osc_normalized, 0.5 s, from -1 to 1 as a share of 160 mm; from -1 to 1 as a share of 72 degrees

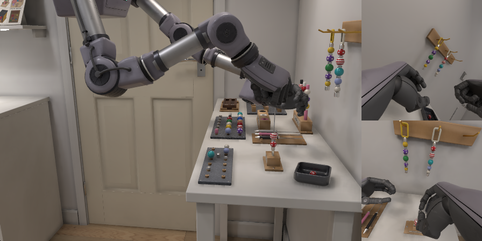R 561 -297 163, 4 44 -90, 97 -24 -7, 0, tips 15 36 109, 22 55 110, 5 44 69, -12 41 61, -27 39 55. L 620 -186 142, 0 -98 -19, -95 6 -29, 21, tips 15 -29 125, 22 -65 126, 5 -65 125, -12 -65 122, -32 -65 109. Base. Camera 481 -1140 338, -17 95 -25, 99 17 -2

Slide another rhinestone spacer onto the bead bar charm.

[0.052, 0.013, -0.039, 0.000, 0.000, 0.000, 1.00, 0.000, 0.000, 0.000, 0.000, 0.000, 0.000, 0.000, 0.000, 0.000, 0.000, 0.000, 0.000, 0.000, 0.000, 0.000, 0.000, 0.000, 0.000, 0.000, 0.000, 0.000, 0.58, 0.000, 0.000, 0.000, 0.000, 0.000, 0.000, 0.000, 0.000, 0.000, 0.000, 0.000, 0.000, 0.000, 0.000, 0.000, 0.000, 0.000, 0.000]
